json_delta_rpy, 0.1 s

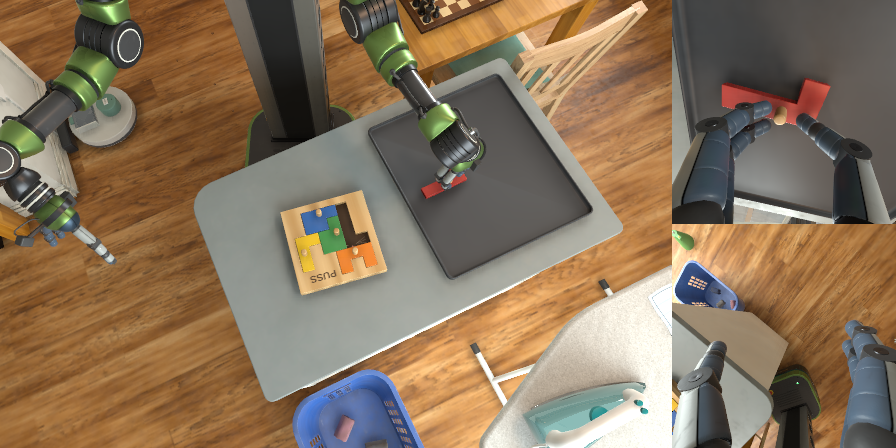R 639 -354 189, 33 -2 -94, -34 -93 -10, 126, tips 0 -75 146, 12 74 147, -12 74 147. L 411 478 40, 4 -6 -100, -57 82 -7, 27, tips 0 22 145, 12 -22 147, -12 -21 147. Base. Camera 889 235 1110, -31 -5 -95, -1 100 -4

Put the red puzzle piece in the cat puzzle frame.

{"left": {"grip": 0.19, "thumb": {"thumb_x": 0.0, "thumb_y": -1.2, "thumb_z": 1.2}, "index": {"index_x": 0.0, "index_y": 2.3, "index_z": 1.0}, "middle": {"middle_x": 0.0, "middle_y": 2.3, "middle_z": 0.8}}}
